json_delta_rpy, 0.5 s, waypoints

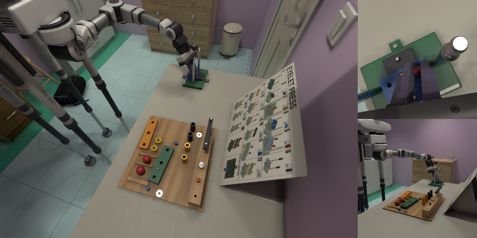R 723 224 68, 49 -15 -86, -29 -96 0, 12. Base. Camera 851 -489 639, -19 56 -81, 97 26 -5

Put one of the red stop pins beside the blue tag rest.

{"arm": {"position": {"x": 0.7, "y": -0.6, "z": -13.8}, "grip": 0.00}}
